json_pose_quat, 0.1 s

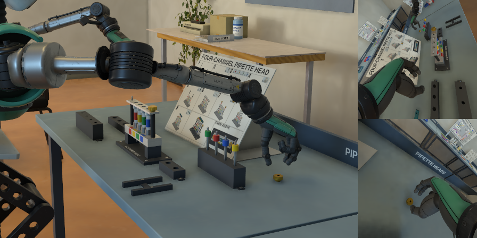R 693 -389 58, 0 1 -100, 98 -18 0, 37, tips 14 21 124, 24 73 125, 6 72 125, -10 41 66, -22 39 59. L 490 219 217, 0 -1 -100, -49 87 -1, 33, tips 15 -23 125, 23 -71 125, 6 -71 126, -10 -40 66, -21 -39 60. Base. Camera -206 -1621 548, 43 87 -24, 90 -44 0
{"right": {"position": [0.693, -0.389, 0.058], "rotation": [0.002, -0.770, -0.638, -0.005], "gripper": 0.037, "thumb": [0.014, 0.021, 0.124], "index": [0.024, 0.073, 0.125], "middle": [0.006, 0.072, 0.125], "ring": [-0.010, 0.041, 0.066], "little": [-0.022, 0.039, 0.059]}, "left": {"position": [0.490, 0.219, 0.217], "rotation": [0.002, 0.255, -0.967, 0.004], "gripper": 0.033, "thumb": [0.015, -0.023, 0.125], "index": [0.023, -0.071, 0.125], "middle": [0.006, -0.071, 0.126], "ring": [-0.010, -0.040, 0.066], "little": [-0.021, -0.039, 0.060]}, "base": [0.000, 0.000, 0.000]}

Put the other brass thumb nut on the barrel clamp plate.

{"right": {"position": [0.694, -0.390, 0.038], "rotation": [-0.001, -0.770, -0.638, -0.002], "thumb": [0.014, 0.020, 0.124], "index": [0.025, 0.073, 0.125], "ring": [-0.010, 0.040, 0.065], "little": [-0.021, 0.039, 0.059]}, "left": {"gripper": 0.034}}
